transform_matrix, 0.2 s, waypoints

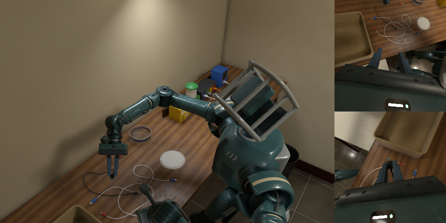R 566 -46 212, 10 67 -74, 99 -14 0, 15. L 432 192 275, 21 -64 -74, -95 -31 0, 44. Base. Camera 441 772 1087, -10 -81 -58, -99 12 0
right matrix: 0.103 0.990 0.099 0.566 0.730 -0.142 0.668 -0.046 0.676 0.003 -0.737 0.212; gripper: 0.015
left matrix: 0.230 -0.951 0.209 0.432 -0.699 -0.310 -0.644 0.192 0.677 0.002 -0.736 0.275; gripper: 0.044
base: 0.000 0.000 0.000

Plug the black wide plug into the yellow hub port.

right matrix: 0.098 0.991 0.095 0.566 0.730 -0.136 0.670 -0.046 0.676 0.004 -0.736 0.212; gripper: 0.001
left matrix: 0.236 -0.948 0.215 0.433 -0.698 -0.319 -0.641 0.191 0.676 0.001 -0.737 0.275
base: 0.001 0.001 -0.008
